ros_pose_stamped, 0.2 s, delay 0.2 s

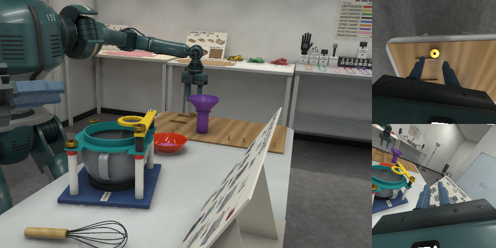R 569 -218 307, 24 97 -1, 69 -16 71, 20. L 191 693 85, 0 -1 -100, 100 9 0, 43. Base. Camera 1096 -540 439, -58 76 -29, 79 62 4
right_pose: {position: {x: 0.5685, y: -0.2176, z: 0.3071}, orientation: {x: -0.350, y: -0.618, z: -0.678, w: 0.188}}
right_gripper: {position: 0.0197}
left_pose: {position: {x: 0.1911, y: 0.6930, z: 0.0848}, orientation: {x: 0.675, y: 0.738, z: -0.004, w: 0.005}}
left_gripper: {position: 0.0434}
base: {forward: 0.0000, left: 0.0000, turn_left: 0.000}

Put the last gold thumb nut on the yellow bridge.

right_pose: {position: {x: 0.5686, y: -0.2178, z: 0.3070}, orientation: {x: -0.351, y: -0.618, z: -0.678, w: 0.188}}
left_pose: {position: {x: 0.1912, y: 0.6963, z: 0.0696}, orientation: {x: 0.674, y: 0.739, z: 0.001, w: 0.004}}
